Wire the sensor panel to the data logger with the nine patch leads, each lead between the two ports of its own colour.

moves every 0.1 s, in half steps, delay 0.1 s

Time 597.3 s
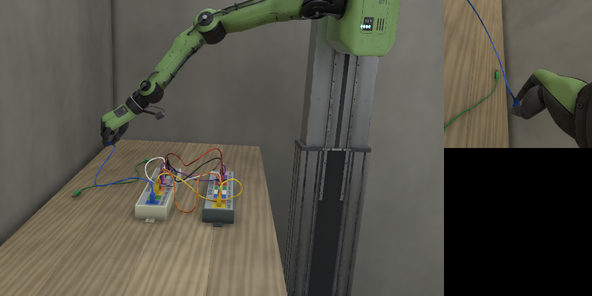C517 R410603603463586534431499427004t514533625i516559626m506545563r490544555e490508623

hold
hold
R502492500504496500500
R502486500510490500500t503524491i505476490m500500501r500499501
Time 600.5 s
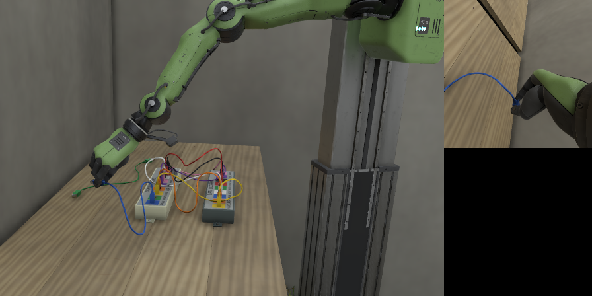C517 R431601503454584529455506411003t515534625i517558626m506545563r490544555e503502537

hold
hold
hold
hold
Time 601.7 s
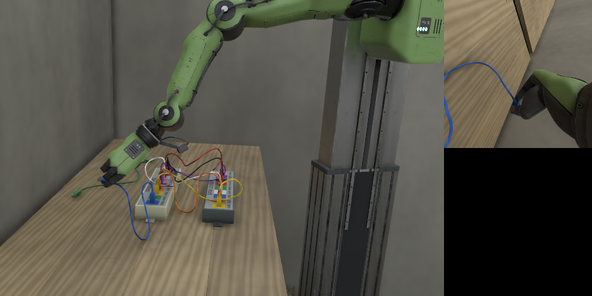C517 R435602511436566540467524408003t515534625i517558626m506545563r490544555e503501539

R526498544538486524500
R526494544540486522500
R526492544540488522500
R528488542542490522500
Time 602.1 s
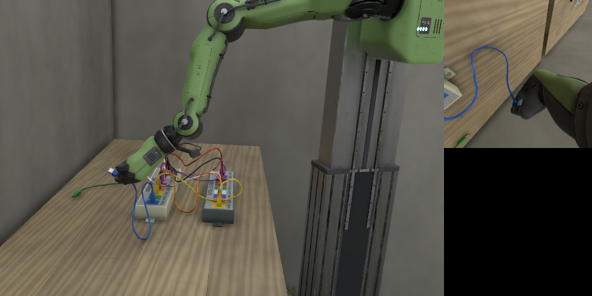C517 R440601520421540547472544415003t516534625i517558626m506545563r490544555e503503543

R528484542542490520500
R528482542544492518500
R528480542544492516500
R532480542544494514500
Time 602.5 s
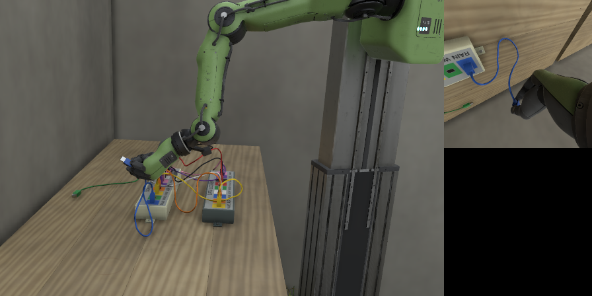C517 R446597529414512549470565430003t516534625i517558626m506545563r490544555e504505547

R534478540546498514500
R534478538546500514500
R536478538548500510500
R538480536548502506500
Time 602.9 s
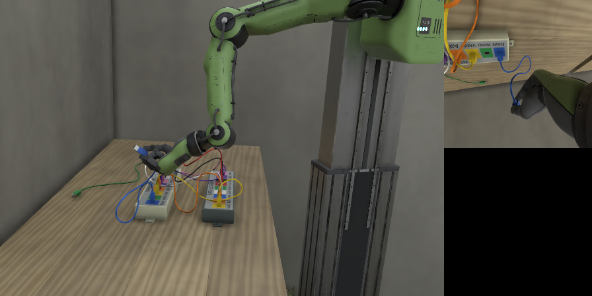C517 R453591538412487546464582455003t516534625i517558626m506545563r490544555e505508552

R540482536548504506500
R542484534548506502500
R544486532546506500500
R544486532546508498500
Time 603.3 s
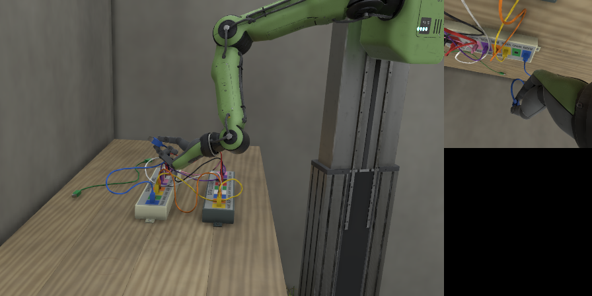C517 R462586545414469540461591487003t516534625i517558626m506545563r490544555e508513558

R546488528546508496500
R546492526546508492500
R546494524546508488500
R548494524546508486500
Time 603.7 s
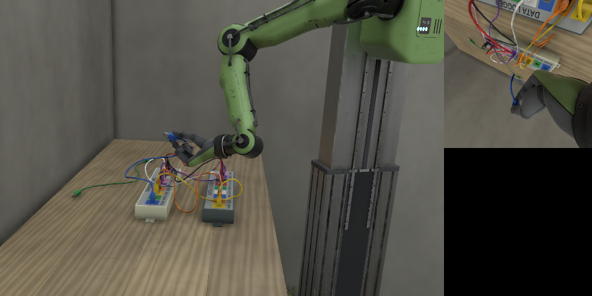C517 R472584551414460532465591521003t516534625i517558626m506545563r490544555e512519563

R548496522544506484500
R546496522540502480500
R542496522538498474500
R540498522536494470500
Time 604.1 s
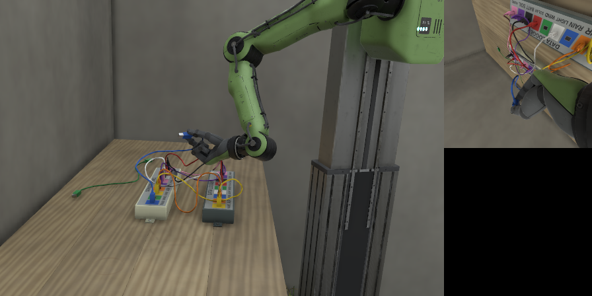C517 R482583555410463522479583551003t516534625i517558626m506545563r490544555e516523568

R540502522534492468500
R540506520532490466500
R540514518530492466500
R542526516532496466500
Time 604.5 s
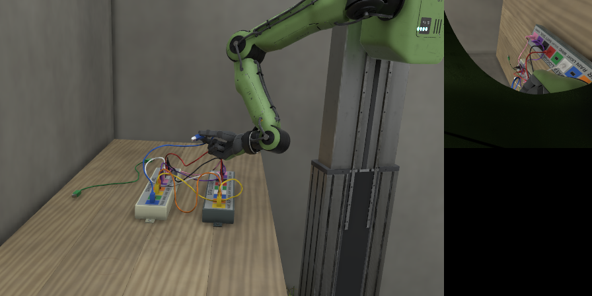C517 R491584559402483509494570571003t516534625i517558626m506545563r490544555e518522574

R544538514532498466500
R542556510530504470500t504532486
R538574508528512474500
R532578500524516484500
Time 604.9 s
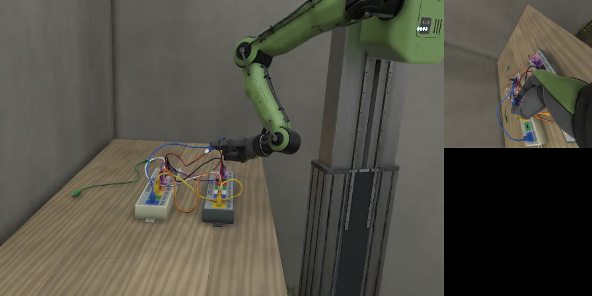C517 R500593562400506506509552585003t516534625i517558626m506545563r490544555e525528579

R522574496520516490500
R512562496512514494500
R508552498504508496500
R504542500498504494500
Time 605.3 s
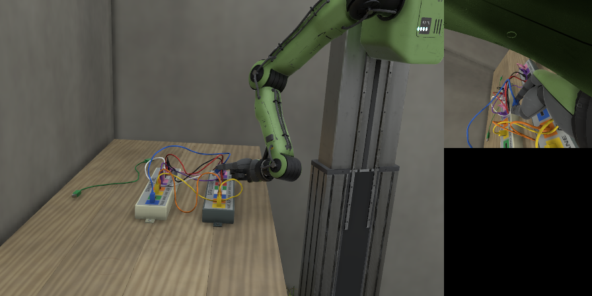C517 R504609562403513519523538590003t516534625i517558626m506545563r490544555e536543574

R502532500496502496500
R502518500
hold
hold
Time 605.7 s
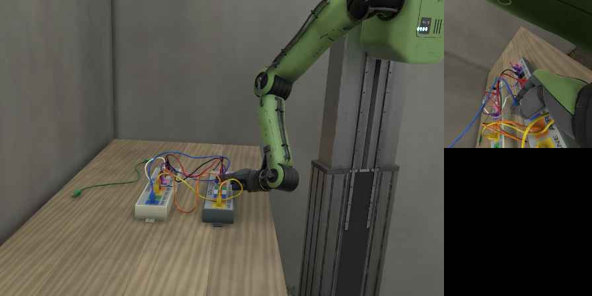C517 R505616562404516521526538589003t515534625i517558626m506545563r490544555e539546572

hold
R500500502
hold
R500500500500500500500
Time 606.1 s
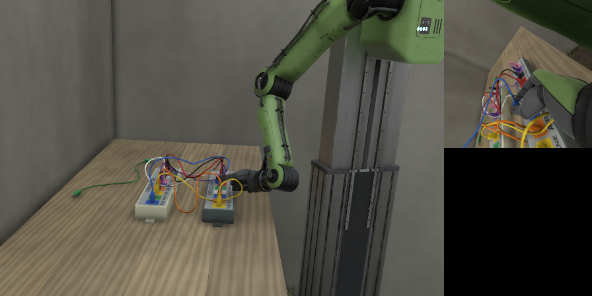C517 R505616562404516521526538589003t515534625i517558626m506545563r490544555e539546572

hold
hold
R502482500502498500500
R502458500504494502500
R500444502504490500500
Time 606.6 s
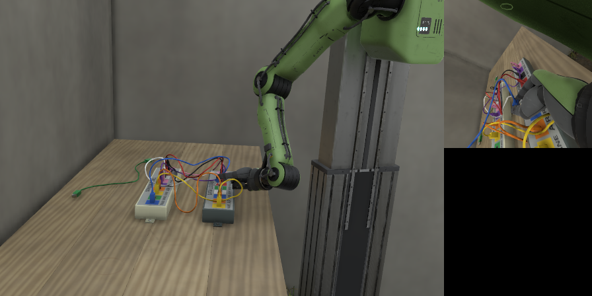C517 R505614562403516520525538589003t515534625i517558626m506545563r490544555e538546572

R498438504500484496500
R496436504500478488500
R494436502504472484500
R494450494514472480500
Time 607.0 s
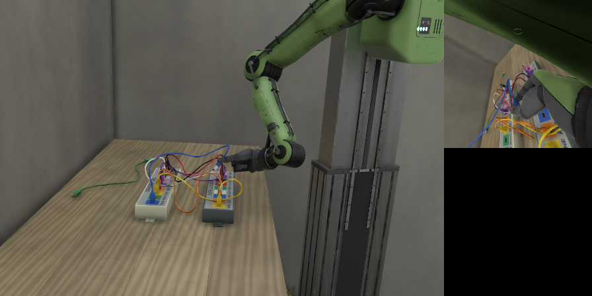C517 R505601562403522507514536592003t515534625i517558626m506545563r490544555e531535579

R494468486522472476500
R494484480528472476500
R494494478530474476500
R496498476530474478500
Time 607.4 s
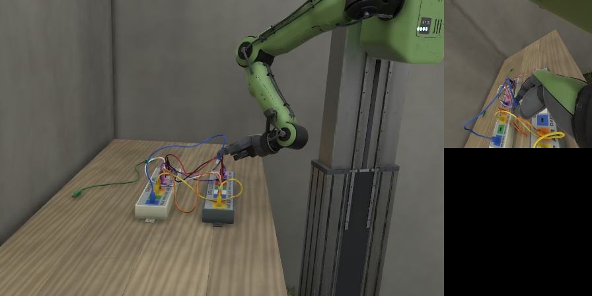C517 R504595559409540492499518598003t515534625i517558626m506545563r490544555e525526581

R496496476530474478500
R496496476530474480500
R498500474530476482500
R500510476526482484500
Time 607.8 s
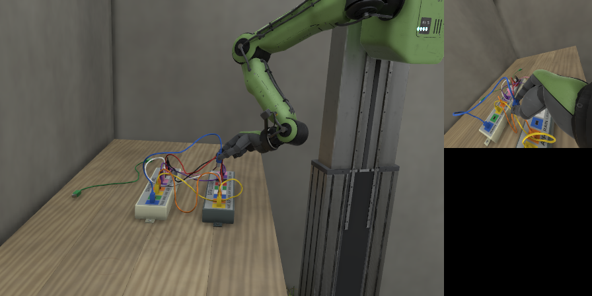C517 R503595553419557486481497598003t515534625i517558626m506545563r490544555e522523579

R500520480520490488500
R500516488512496494500
R500506494
hold
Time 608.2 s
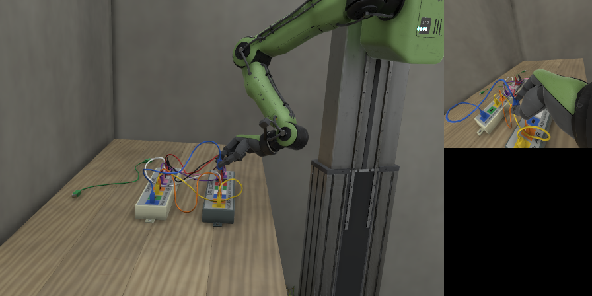C517 R504599550424564489474487596003t515534625i517558626m506545563r490544555e522526577

hold
hold
B502500497
B508500486
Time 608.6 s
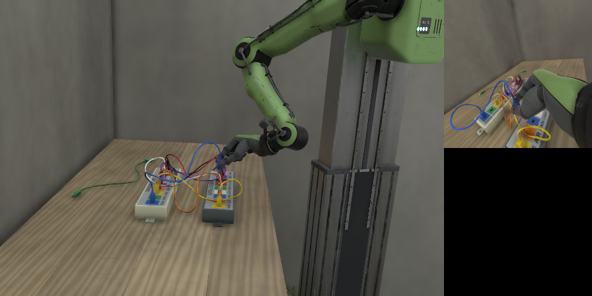C517 R504599550424564489474487596003t515534625i517558626m506545563r490544555e522526577

B517500468
R502500500 B525499452
B530499444
B531498443
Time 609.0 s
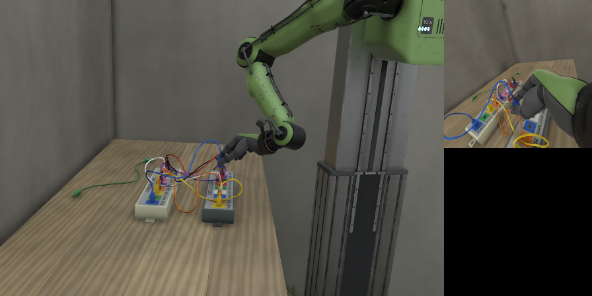C517 R504599556424564497485487598003t515534625i517558626m506545563r490544555e525526580

B529499447
B522499459
B513500475
hold
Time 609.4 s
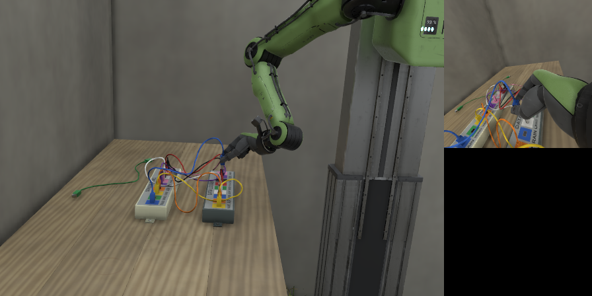C517 R506599561424564508500487599003t515534625i517558626m506545563r490544555e531526583

R500500502
hold
hold
hold
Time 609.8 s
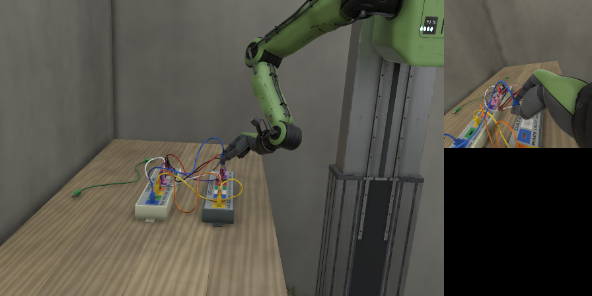C517 R506599562424564509500487599003t515534625i517558626m506545563r490544555e531526583

R492498494508492494500 B500500500
R482496492516486490500
R472496486524480484500
R466502480528478482500
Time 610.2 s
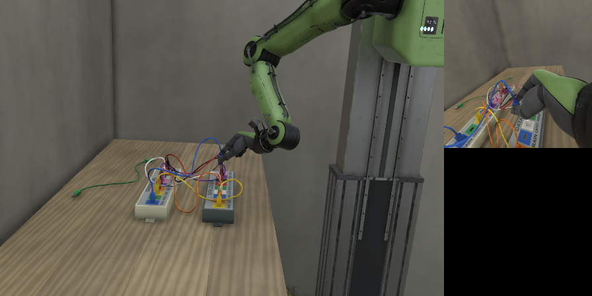C517 R503599560427568509492479598003t515534625i517558626m506545563r490544555e530526582

R470526480524492488500
R480550482514510496500
R490554490506516500500
R498546498500514500500
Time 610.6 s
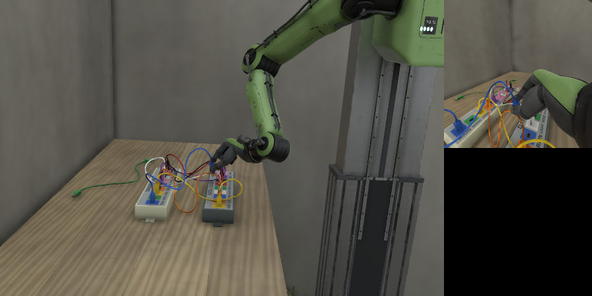C517 R498606557432572518488466593003t515534625i517558626m506545563r490544555e530531577

R500536500498510500500t503532486
R502526500498508500500
R502514500
hold
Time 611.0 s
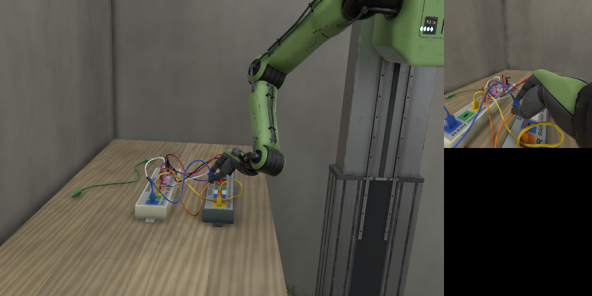C517 R497613557434572522495467594003t515534624i517558626m506545563r490544555e534538573

hold
hold
hold
hold
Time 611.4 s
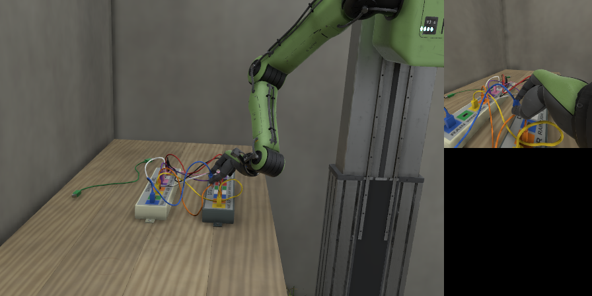C517 R498613557434572522495467594003t514534624i517558626m506545563r490544555e534539573

R512506506486506508500
R524512510472510514500
R528514512470512514500
R524512512474512512500
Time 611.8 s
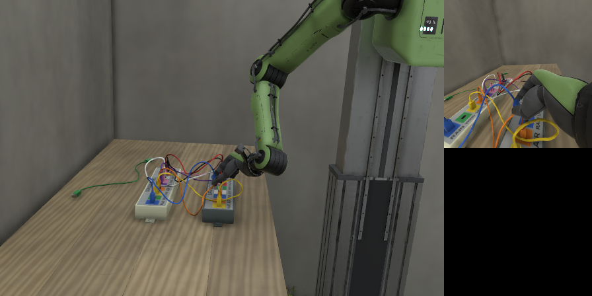C517 R501615558430570516502479598003t513534624i517558626m506545563r490544555e535538575

R520512508478512510500
R514514506484510508500
R510512504488506504500
R506510502492504502500
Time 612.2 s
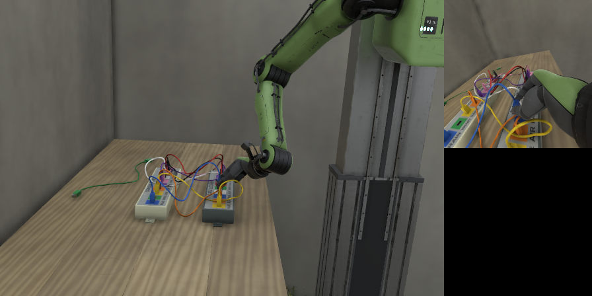C517 R504618560426566512511494599003t514534624i517558626m506545563r490544555e538538577

R504506502
hold
hold
hold
R500498500
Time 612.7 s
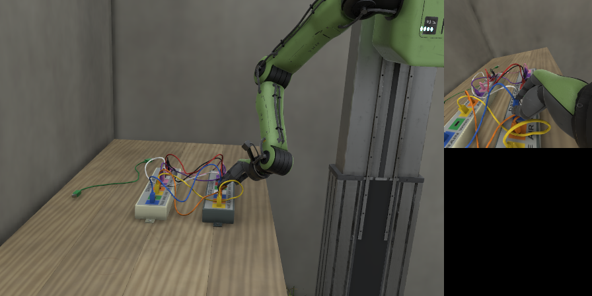C517 R505619560426566511512497599003t514534624i517558626m506545563r490544555e539539578

R502498502494498500500
R504498504482494498500
R504498504478492496500
R504500502484494498500
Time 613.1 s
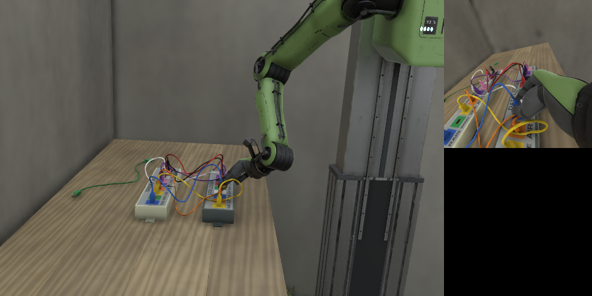C517 R505619560426568504510505599003t514534624i517558626m506545563r490544555e538536580

R502500500492498498500
hold
hold
R500498500500500500500
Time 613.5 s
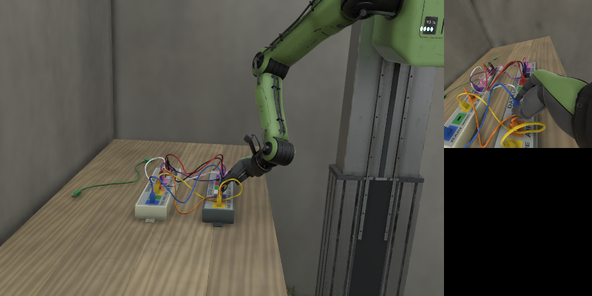C517 R506619560427568499508511599003t514534624i517558626m506545563r490544555e537533582

hold
R500502502498500500500
R500504500496502502500
R500506500
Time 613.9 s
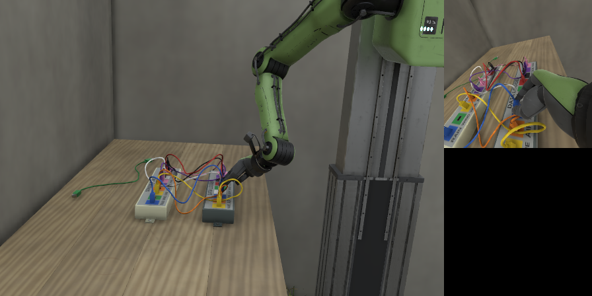C517 R506619560427568498508512599003t513534624i517558626m506545563r490544555e537533582

R500510500498502500500
R500510500
R500508500
R500508498
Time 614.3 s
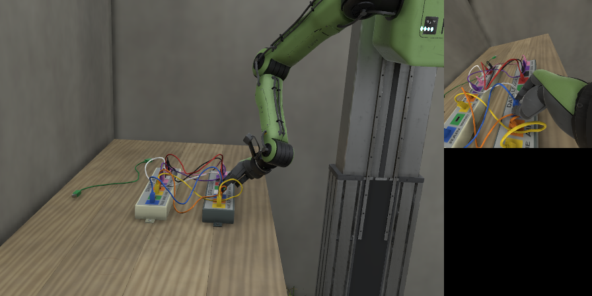C517 R506621560427568498510513599003t514534624i517558626m506545563r490544555e537534582

hold
hold
R498498498
R500490500500498500500
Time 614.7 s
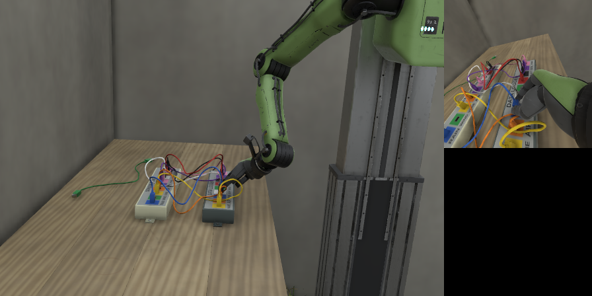C517 R506621560427568498510513599003t514534625i517558626m506545563r490544555e538534582

R498490500
hold
hold
hold
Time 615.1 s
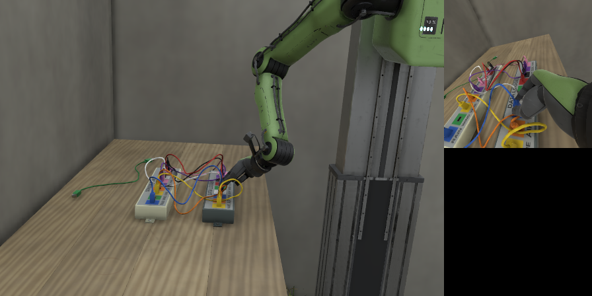C517 R505619560427568498509513599003t513534624i517558626m506545563r490544555e537533582

hold
hold
R498490498506498500500
R494482496512496500500
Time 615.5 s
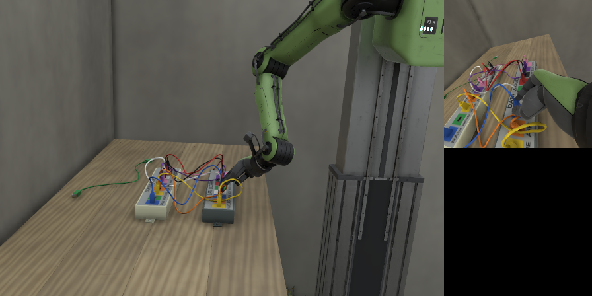C517 R505619560427568498509512599003t513534624i517558626m506545563r490544555e537533582

R490480490520494500500
R484482488526494500500
R480486488528496500500
R480488486530498498500
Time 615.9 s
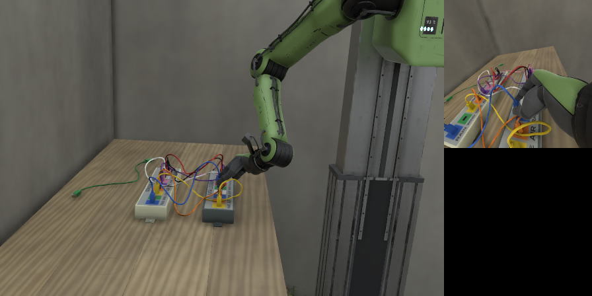C517 R503615559427568506504496600002t512534624i517558626m506545563r490544555e536534580

R482490488526498498500
R486492492518500498500
R492496496510500500500
hold
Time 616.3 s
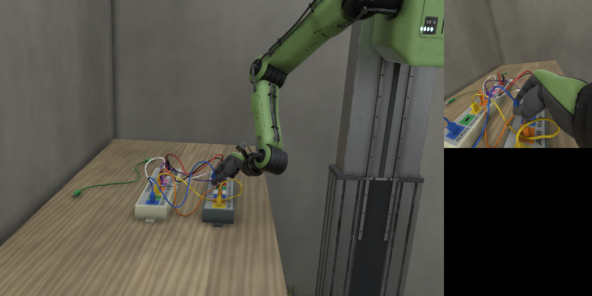C517 R499614557428568516503480598002t511534624i517558626m506545563r490544555e535538575

hold
hold
R514506510480502504500
R526514518462504508500
R528516520460506506500
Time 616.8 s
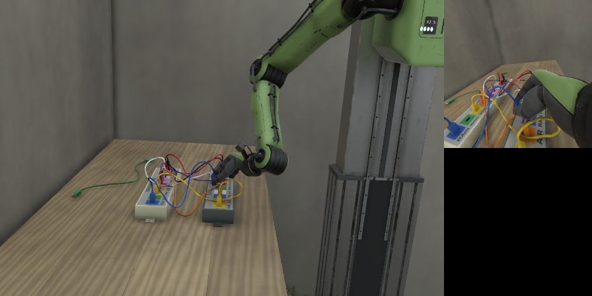C517 R500614557427567513504485599002t511534624i517558626m506545563r490544555e535537576

R524516514468508504500
R516516508478506502500
R508516504486504500500
R504510502
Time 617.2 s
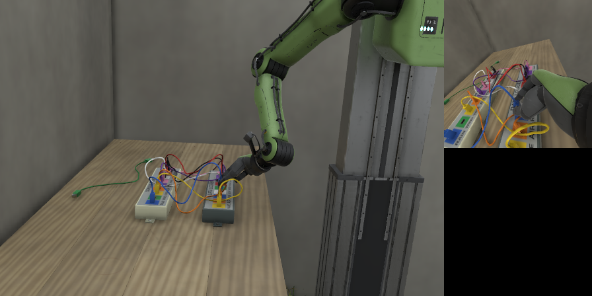C517 R505617560425566501509509599002t511534624i517558626m506545563r490544555e536533581

hold
R502500502500500500500
hold
hold
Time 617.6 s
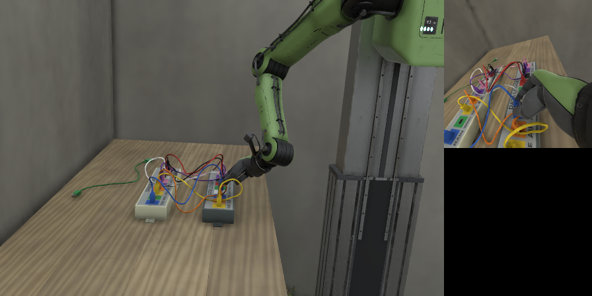C517 R505618560425566500510512599002t511534624i517558626m506545563r490544555e537533582

R500504500500502500500
R500508502
R500510502
R500510502
